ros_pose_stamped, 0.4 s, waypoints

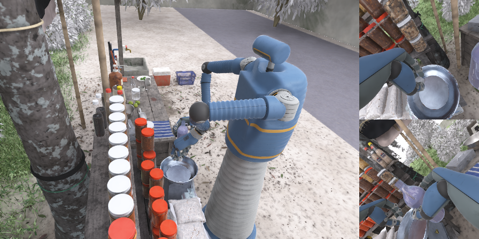R 494 -203 495, 33 91 -26, 94 -34 0, 78, tips 26 20 198, 36 123 199, 7 124 199, -22 123 194. L 523 25 450, 1 -1 -100, -97 -25 -1, 24, tips 26 -49 197, 42 -95 199, 11 -102 199, -19 -69 90. Camera 682 1306 1624, -9 -83 -55, -100 6 7
right_pose: {position: {x: 0.4940, y: -0.2032, z: 0.4950}, orientation: {x: -0.649, y: -0.456, z: -0.499, w: 0.349}}
right_gripper: {position: 0.0777}
right_thumb: {thumb_x: 0.0255, thumb_y: 0.0202, thumb_z: 0.1979}
right_index: {index_x: 0.0363, index_y: 0.1231, index_z: 0.1993}
right_middle: {middle_x: 0.0068, middle_y: 0.1245, middle_z: 0.1994}
right_ring: {ring_x: -0.0222, ring_y: 0.1232, ring_z: 0.1935}
left_pose: {position: {x: 0.5227, y: 0.0248, z: 0.4496}, orientation: {x: 0.792, y: -0.611, z: 0.008, w: 0.001}}
left_gripper: {position: 0.0235}
left_thumb: {thumb_x: 0.0265, thumb_y: -0.0490, thumb_z: 0.1972}
left_index: {index_x: 0.0425, index_y: -0.0947, index_z: 0.1991}
left_middle: {middle_x: 0.0107, middle_y: -0.1020, middle_z: 0.1985}
left_ring: {ring_x: -0.0186, ring_y: -0.0692, ring_z: 0.0897}

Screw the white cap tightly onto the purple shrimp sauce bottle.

right_pose: {position: {x: 0.4945, y: -0.1958, z: 0.4971}, orientation: {x: -0.650, y: -0.455, z: -0.499, w: 0.349}}
right_gripper: {position: 0.0639}
right_thumb: {thumb_x: 0.0310, thumb_y: 0.0520, thumb_z: 0.1937}
right_index: {index_x: 0.0368, index_y: 0.1076, index_z: 0.1971}
right_middle: {middle_x: 0.0072, middle_y: 0.1161, middle_z: 0.1975}
right_ring: {ring_x: -0.0220, ring_y: 0.1195, ring_z: 0.1934}
left_pose: {position: {x: 0.5134, y: 0.0096, z: 0.5546}, orientation: {x: 0.884, y: -0.467, z: 0.001, w: 0.002}}
left_gripper: {position: 0.0093}
left_thumb: {thumb_x: 0.0303, thumb_y: -0.0786, thumb_z: 0.1870}
left_index: {index_x: 0.0394, index_y: -0.0802, index_z: 0.1939}
left_middle: {middle_x: 0.0102, middle_y: -0.0887, middle_z: 0.1933}
left_ring: {ring_x: -0.0186, ring_y: -0.0688, ring_z: 0.0900}
